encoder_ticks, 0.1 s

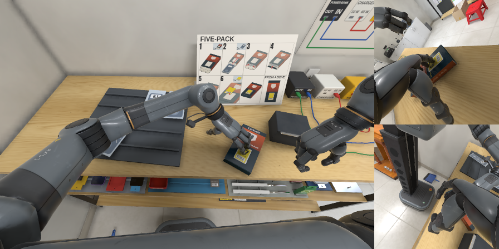R joints 21 137 -56 123 -31 69 79, 257 -364 134, -32 -18 -93, 0 98 -19, 23, tips 17 19 108, 26 73 109, 6 43 75, -13 40 67. L joints 60 18 -64 74 -83 66 105, 416 -177 26, 8 -13 -99, 61 79 -5, 96, tips 17 28 114, 31 -122 114, 6 -123 115, -20 -122 112. Torso joints 637. Base. Head -4 53. Camera 123 -4 534, 60 -4 -80, -7 -100 0
2283,3602,1409,3451,1696,2837,2942,23,17,19,108,26,73,109,6,43,75,-13,40,67,2734,2248,1318,2893,1101,2795,3241,96,17,28,114,31,-122,114,6,-123,115,-20,-122,112,637,0,0,2048,2000,2648

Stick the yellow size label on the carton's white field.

2284,3602,1410,3451,1696,2838,2943,23,17,19,108,27,74,109,6,43,75,-13,40,66,2754,2252,1310,2906,1086,2803,3268,96,17,29,115,30,-118,116,6,-119,117,-19,-122,112,636,0,0,2048,2001,2648
